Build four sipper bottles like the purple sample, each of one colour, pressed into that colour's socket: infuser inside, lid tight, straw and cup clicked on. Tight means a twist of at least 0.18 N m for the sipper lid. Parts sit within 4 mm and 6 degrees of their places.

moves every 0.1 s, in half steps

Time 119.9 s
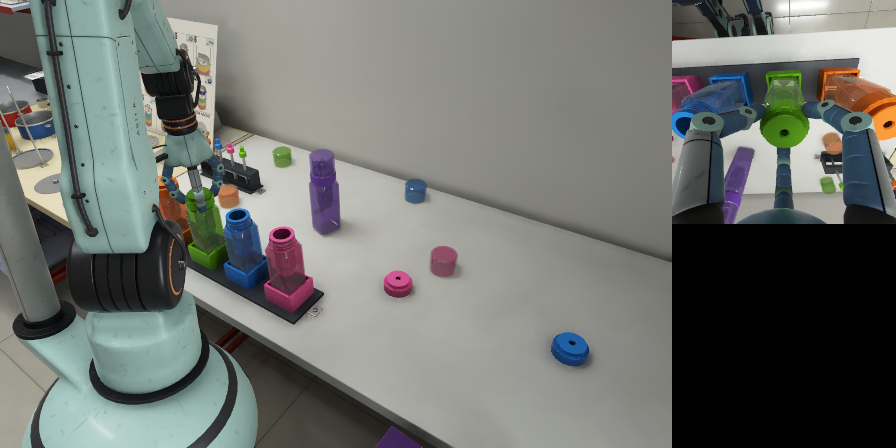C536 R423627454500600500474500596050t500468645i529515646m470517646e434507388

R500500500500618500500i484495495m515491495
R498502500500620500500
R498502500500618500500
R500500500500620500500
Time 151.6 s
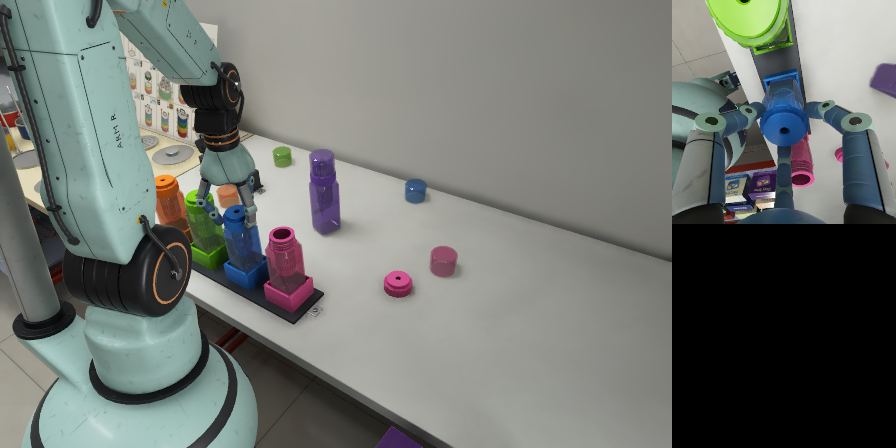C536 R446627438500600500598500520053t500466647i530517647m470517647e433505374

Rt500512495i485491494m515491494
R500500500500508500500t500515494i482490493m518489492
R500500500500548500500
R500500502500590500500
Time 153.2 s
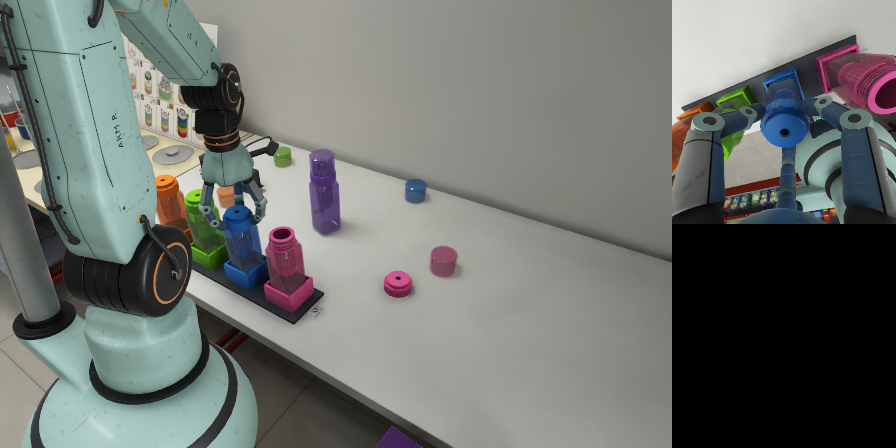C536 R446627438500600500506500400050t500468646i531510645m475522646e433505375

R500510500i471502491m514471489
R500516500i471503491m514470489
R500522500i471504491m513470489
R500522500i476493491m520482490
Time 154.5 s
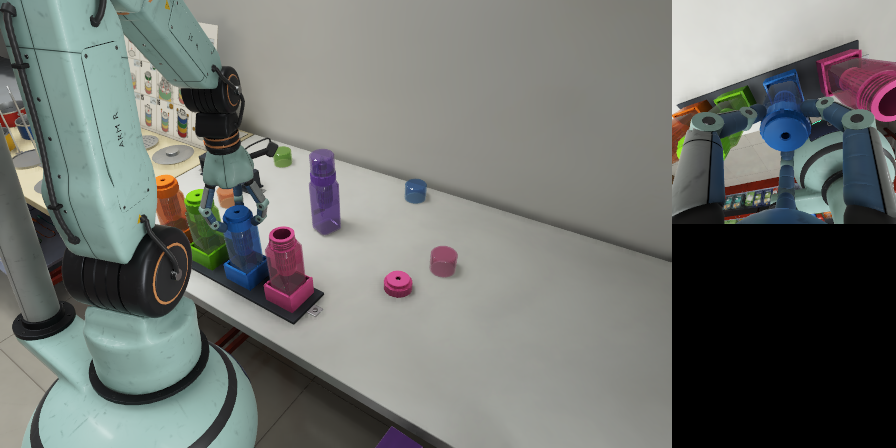C536 R446629438501600501511501401050t500469645i531511644m472521645e434506376

Rt500497501i502501501m498501501
Rt500495500i503503500m496502500
Rt500487501i509509502m489504501
Ri508510502m490502501
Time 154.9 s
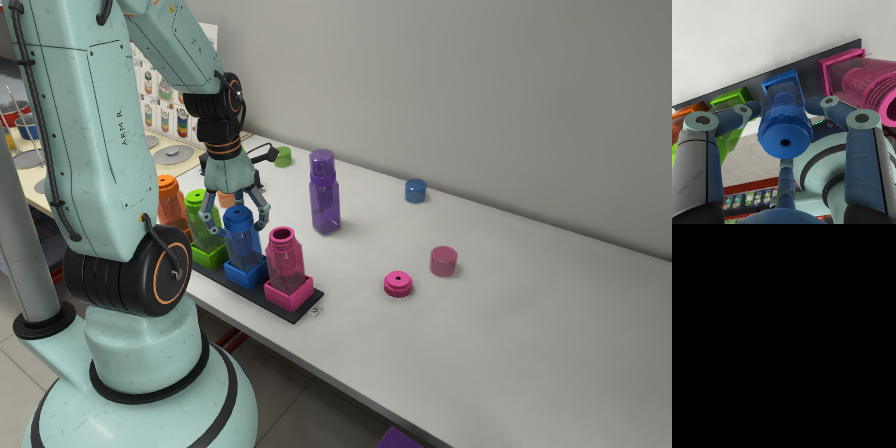C536 R446631438500600500511500401066t500459646i537517645m465524646e434506378

Ri505508502m493500501
hold
hold
R500494500i500501500
R500468500
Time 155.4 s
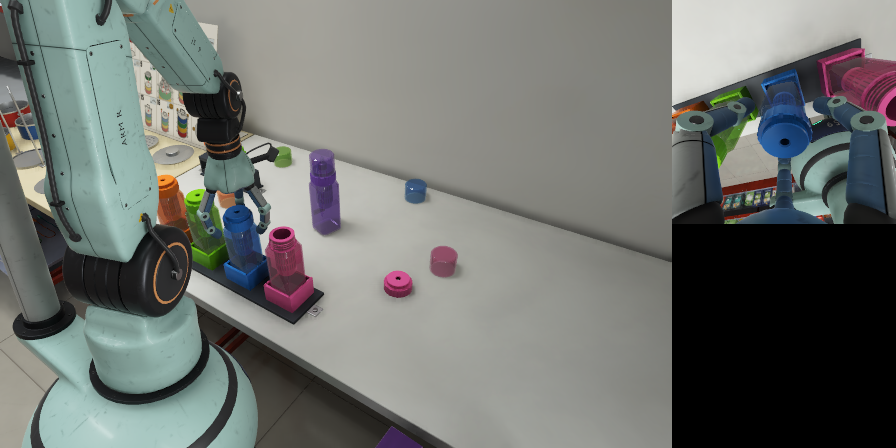C536 R446631438500600500511500401075t500455646i540522647m461523646e434506378

R502440500
R516432496
R538440494500492502500
R570462492500462502500
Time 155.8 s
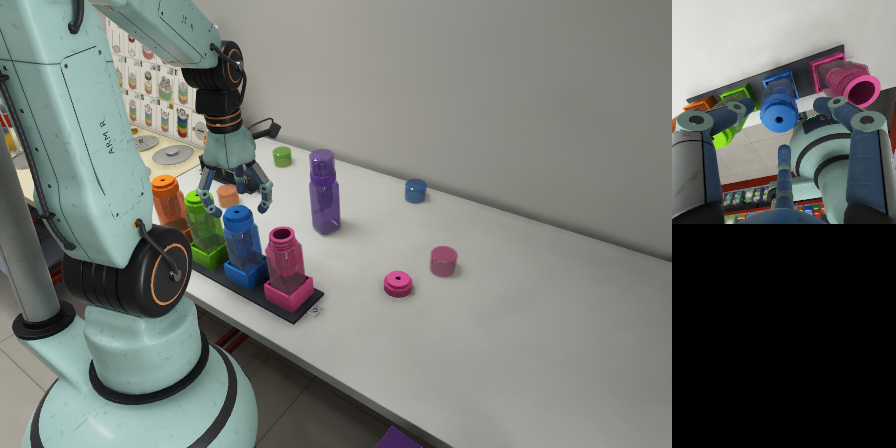C536 R450617437500600501513501401075t500455646i540523647m461523646e430505368

R595482487500432500500
R605496484500416498500
R609504482500412496500
R609510484500412496500
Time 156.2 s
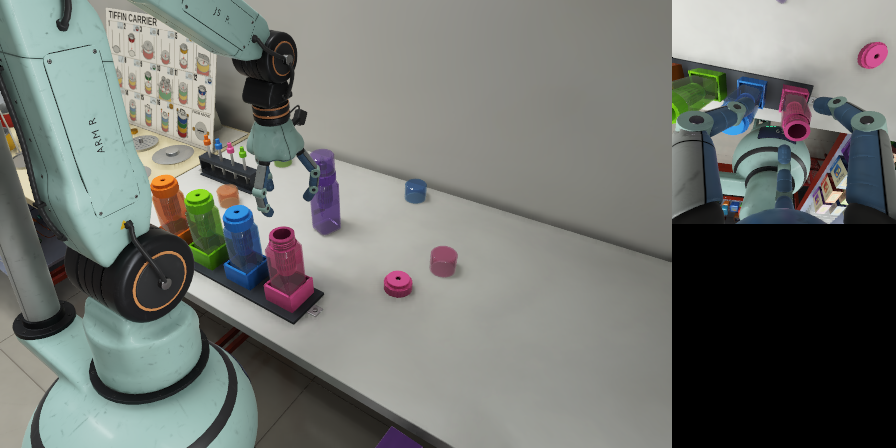C536 R471615434499600501564501423075t500455646i540523647m461523646e430505374

R609514484500412498500
R607518484500412498500
R607524482500412496500
R605532482500414496500
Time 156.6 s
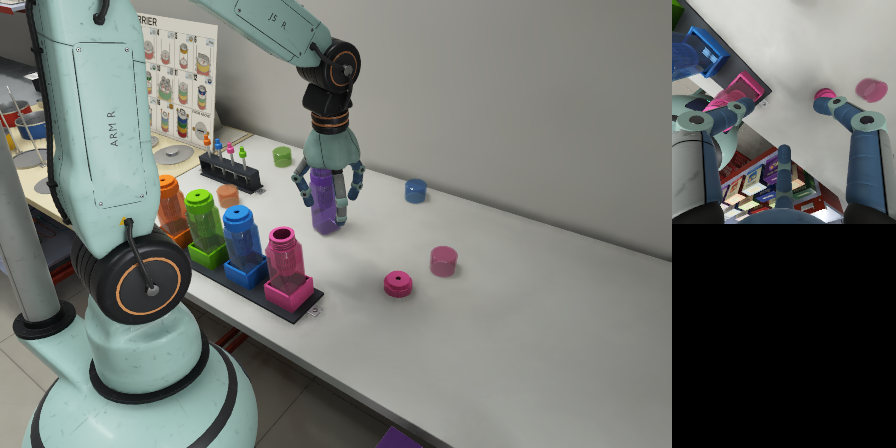C536 R495619431499600500598501479075t500455646i540523647m461523646e439507385

R599540485500414496500
R593556486500412496500
R581570487500414498500
R563584491500414498500
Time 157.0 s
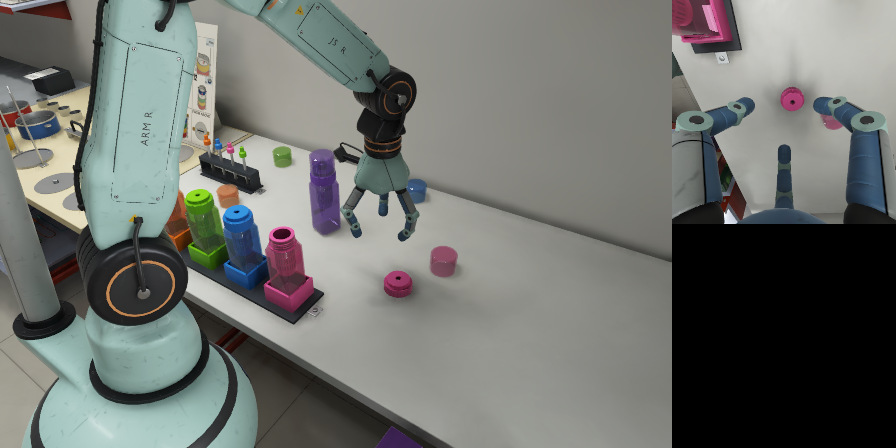C536 R515630428499600500590501543075t500454646i540523647m461523646e456513394

R546594495500414496500
R526592497500412496500
R512578499500418498500
R502546500500450498500
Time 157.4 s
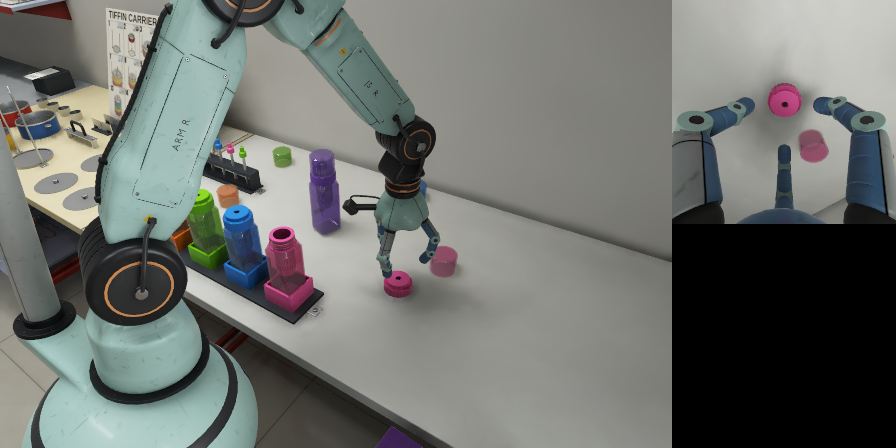C536 R522649427499600500547501588075t500454646i540523647m461523646e470521400

R498516500500482498500
R498502500
hold
R500504500
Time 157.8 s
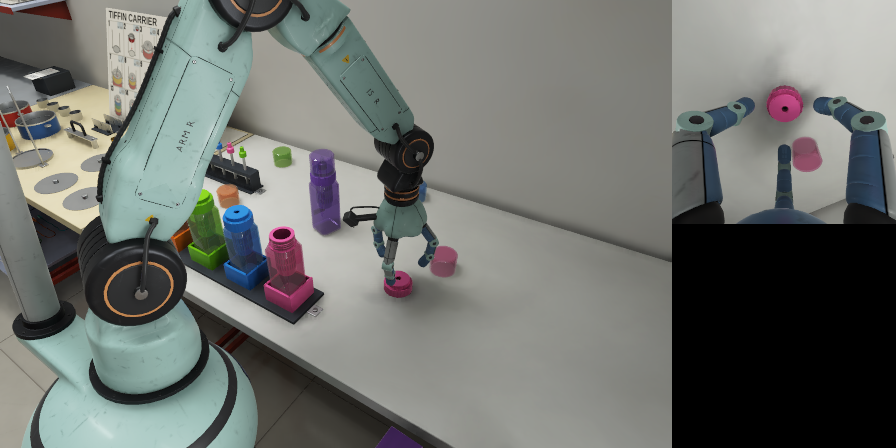C536 R521651427500600500540500592075t500454646i540523647m461523646e471522401

R500524500
R500546500
R500554500
R500548500
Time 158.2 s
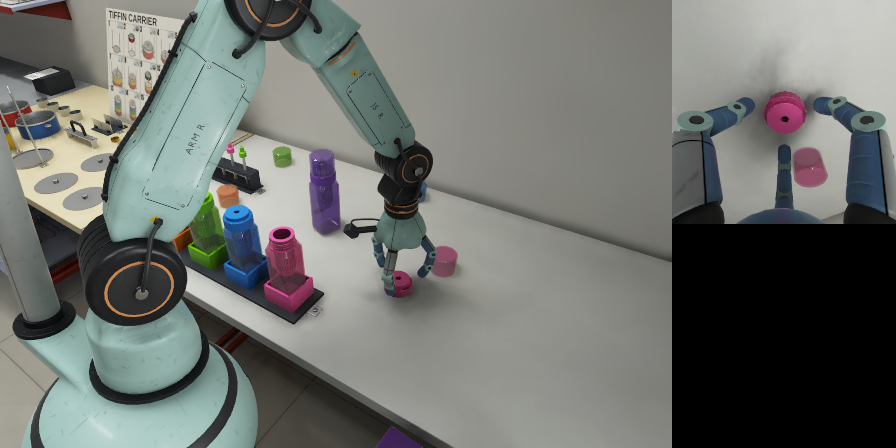C536 R521659427500600500540500592075t500454646i540523647m461523646e476526403

R500526500
hold
hold
Rt500506500i495497500m505497500
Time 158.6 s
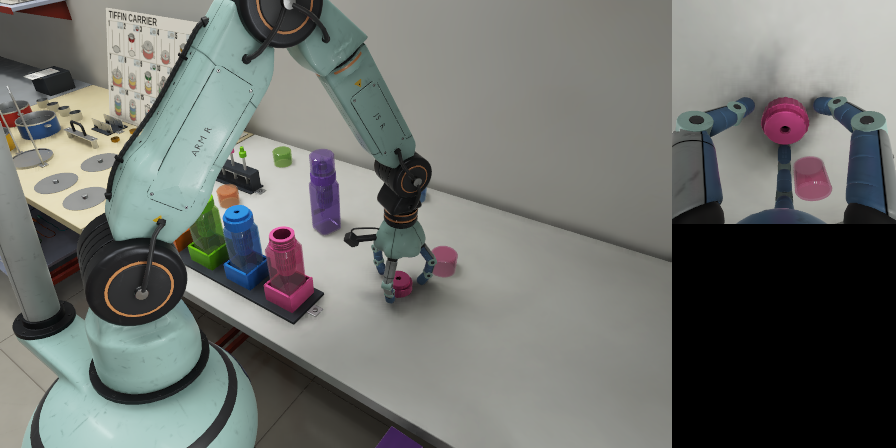C536 R521662427500600500540500592075t500455646i540523647m461523646e478527405

Rt500512500i490494500m510494500
Rt500512500i490494500m510494500
Rt500511500i490494500m510494500
Rt500501500i497498500m502498500
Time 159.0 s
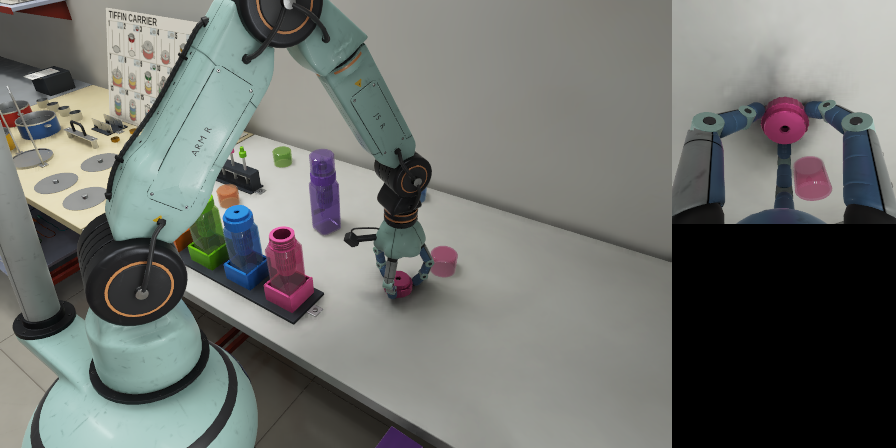C536 R521662427500600500540500592053t500467647i530517647m470518647e478527404

Rt500505499i492496498m507496498
Rt500510497i486492495m513492495
Rt500513496i483491494m516491494
R500496500500494500500i484491494
R500468500500464500500
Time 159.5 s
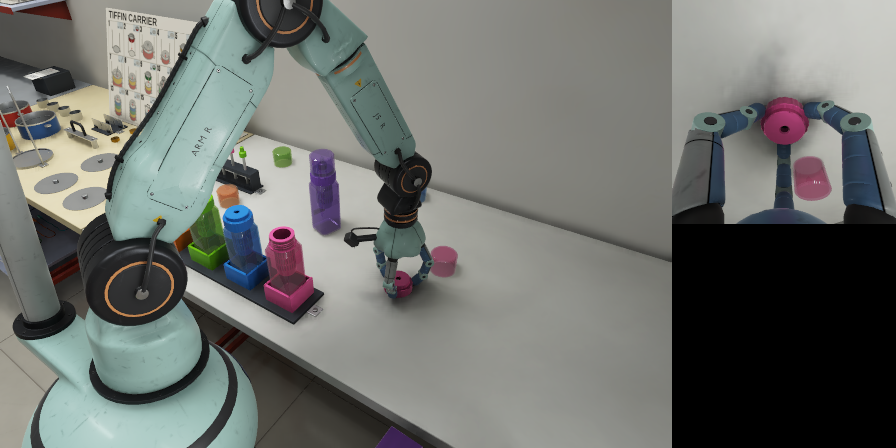C536 R521662427500600500539500592050t500468646i529516646m471517646e477527404

R496436500500430500500
R490414499500416500500
R482404498500412500500
R468402498500412500500
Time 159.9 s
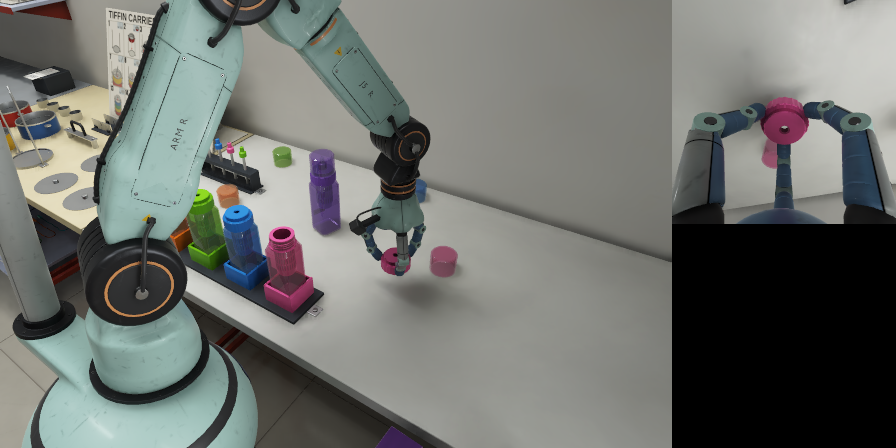C536 R519645427501600500481500598050t500468646i529516646m471517646e466518398

R453406497500412500500
R439416495500412502500
R427426494498412502500
R419436493498414500500
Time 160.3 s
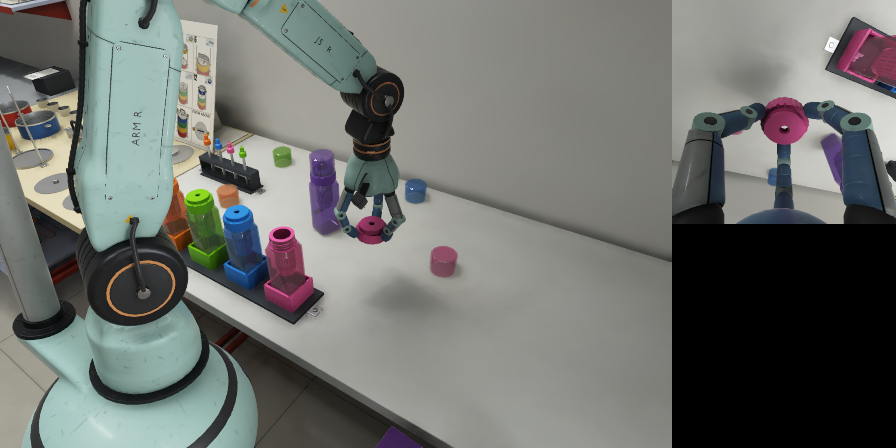C536 R507626426501600500424500565050t500468646i529516646m471517646e448509389

R411444492498414500500
R404452491500412502500
R402458491500412502500
R402466491498414502500
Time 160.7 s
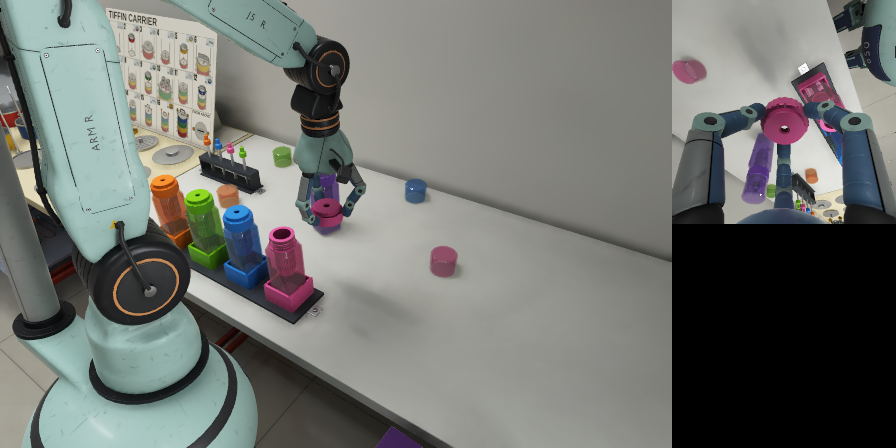C536 R487614423501600501400501505050t500468646i529516646m471517646e429505376

R402476491498412502500
R421498493500416502500
R447516496500428502500
R474516499500458502500
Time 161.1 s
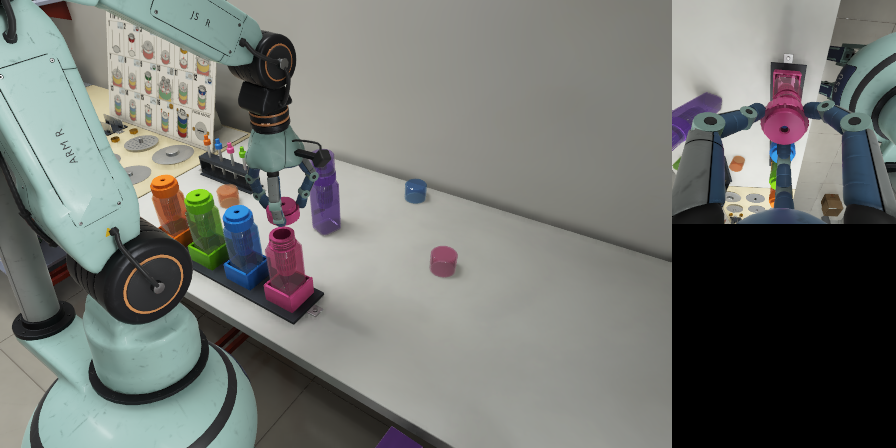C536 R470613421501600500415501447050t500468646i529516646m471517646e420506364

R492506501500486502500
hold
hold
R500524500
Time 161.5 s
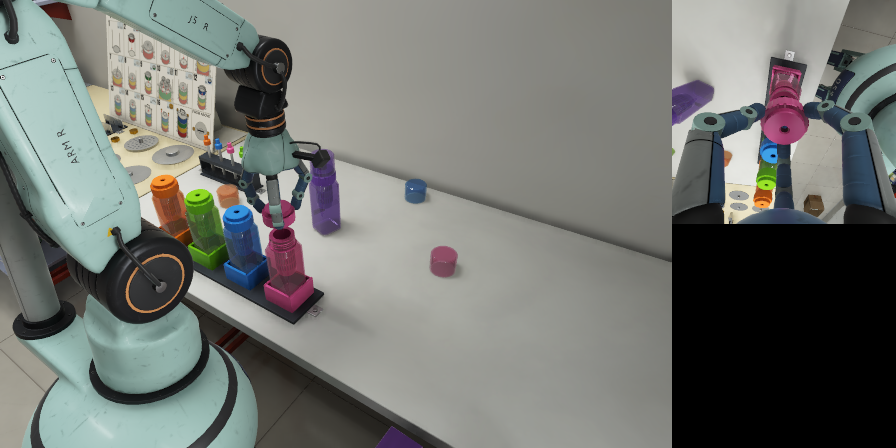C536 R469614421500600500419500441050t500468646i529516646m471517646e420506364

R500546502
R500542502
R500530500m516493495
R500522500500500500500
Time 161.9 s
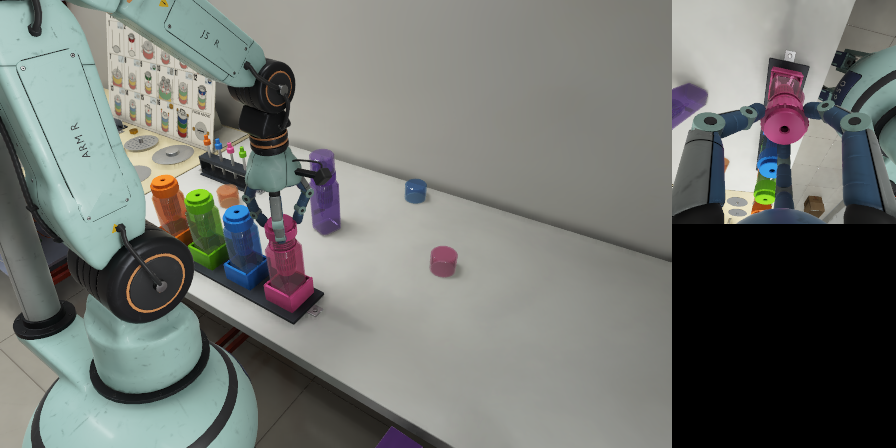C536 R469622422500600500419500441050t500468646i529516646m471517646e425505369

R500520500
hold
R500502500
hold
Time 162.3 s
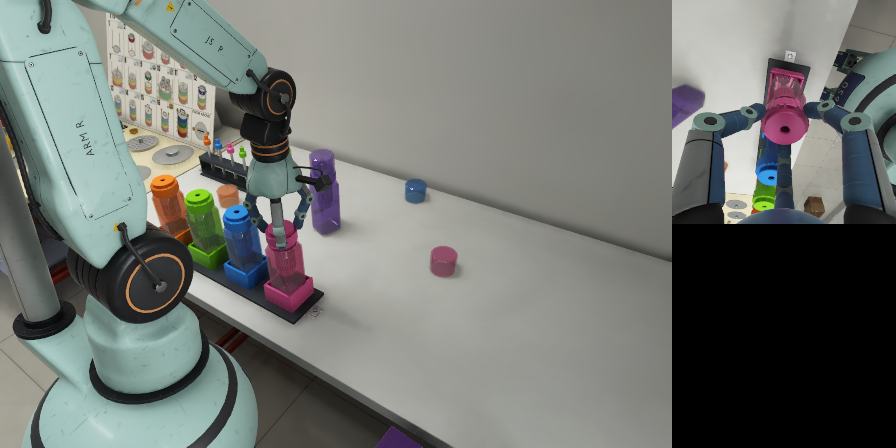C536 R469624422500600500419500441050t500468646i529516646m471517646e426505371

hold
R500502500500550500500
R500502500500598500500
R500502500500616500500
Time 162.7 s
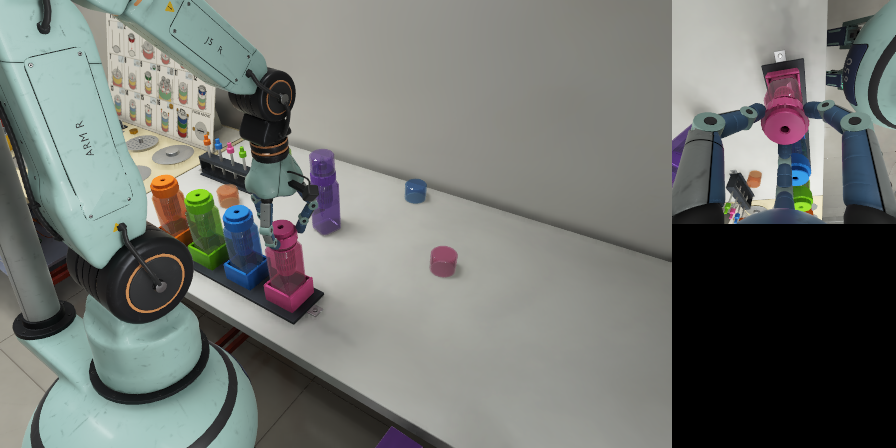C536 R469625422500600500401500484050t500468646i529516646m472518646e426505371

R500502500500620500500
R500502500500620500500
R500502500500620502500i483492494m515491495
R500502500500618502500
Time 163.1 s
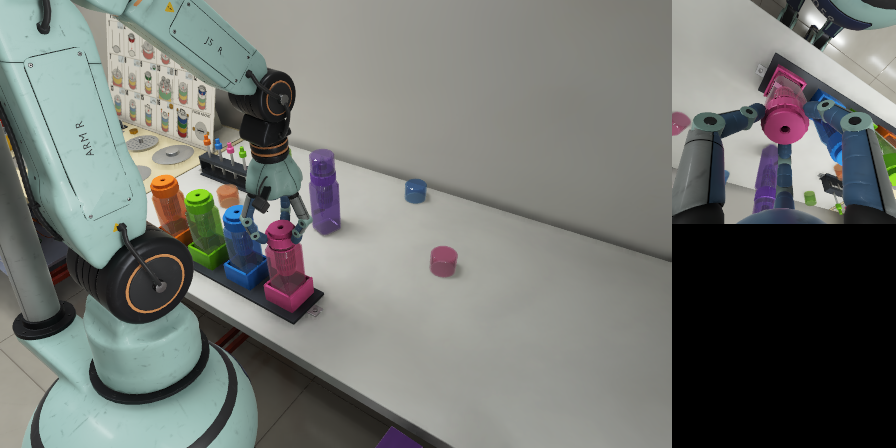C536 R469625422500600500426500567050t500468646i529516646m472517646e426505371

R500502500500620500500
R500502500500618500500
R500502500500620502500
R500502502500620502500
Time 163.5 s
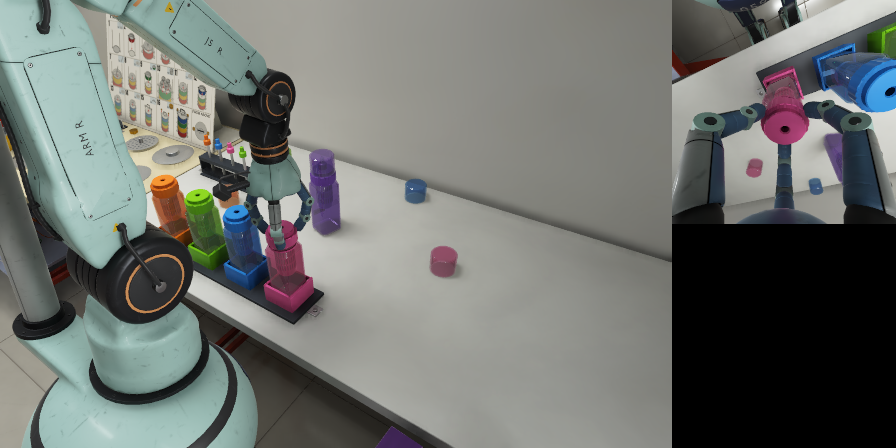C536 R469625421500600500506500600050t500468646i529516646m472517646e426505371

R500502502500620500500
R500502502500620500500
R500502502500618500500
R502502502500616500500i483493494m514491495
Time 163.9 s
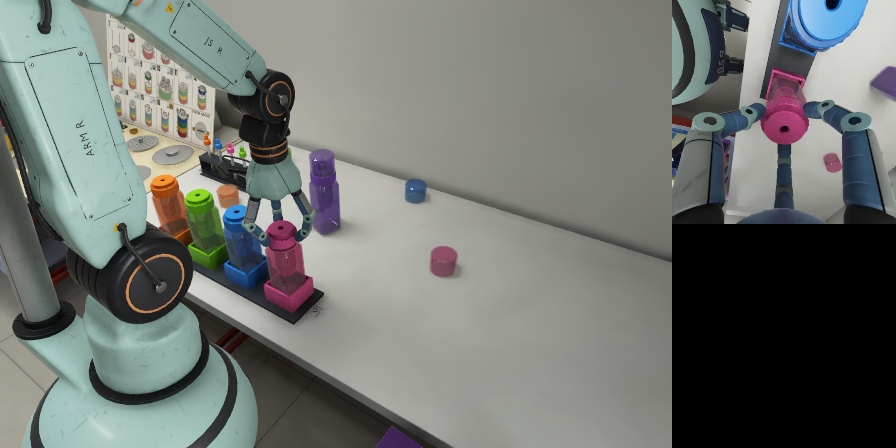C536 R468625421500600500581500558050t500468646i529516646m471517646e426505371

R502502502500618500500
R502502502500620500500
R500502500500618500500
R500502500500618500500
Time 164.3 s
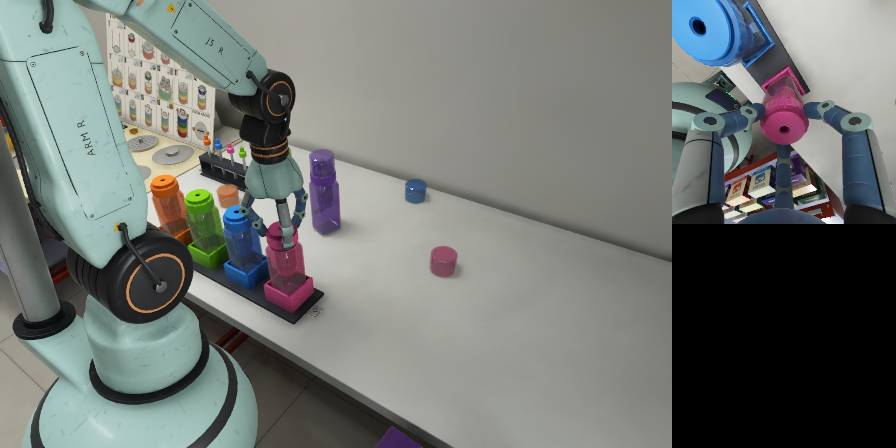C536 R468625422500600500596500472050t500468646i529516646m471516646e426505371

R500502500500618500500
R500502500500618500500
R500502500500618500500
R502502500500618500500
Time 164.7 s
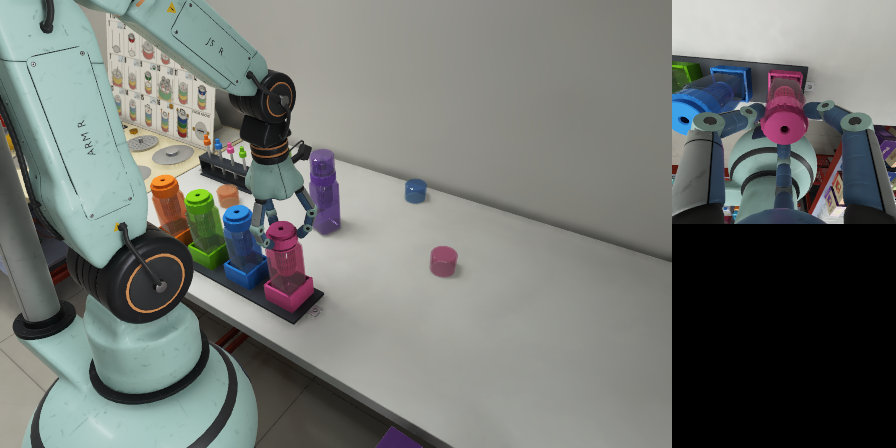C536 R469625422500600500539500408050t500468646i529516646m471516646e427505371

R502502500500618500500
R500502500500618500500
R500502500500612500500i484493494m516492495
R500502500500568500500
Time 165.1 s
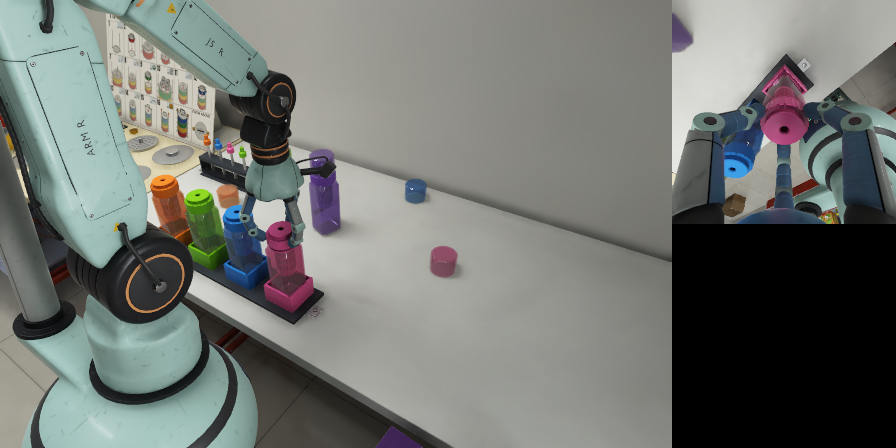C536 R469625422500600500459500409050t500468646i529517646m471517646e426505371

R500502500500524500500
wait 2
Rt500509497i488494496m512494496
Rt500503499i496498499m504498499
Rt500499500i501501500m499500500
Rt500497500i503502500m497501500
Rt500495500i504502500m496502500
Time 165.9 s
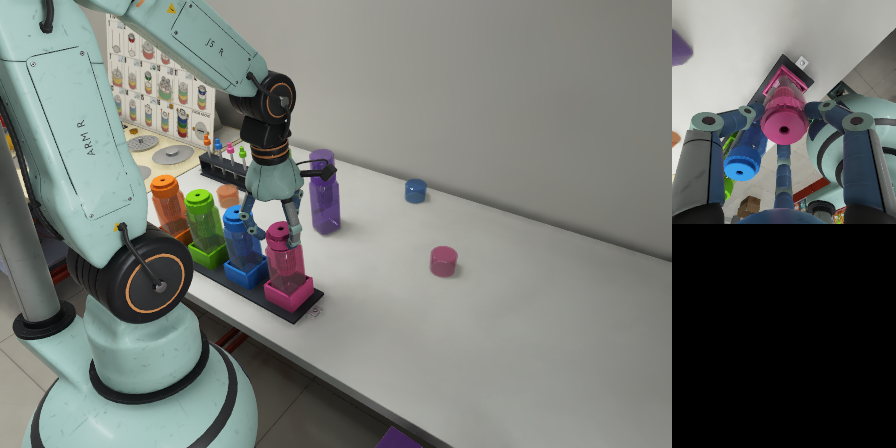C536 R469625422500600500454500411054t500466646i531518646m469517646e427505371

Rt500492500i506503500m495504500
Rt500494500i504502500m496503500
hold
R500500500500492500500m499500500
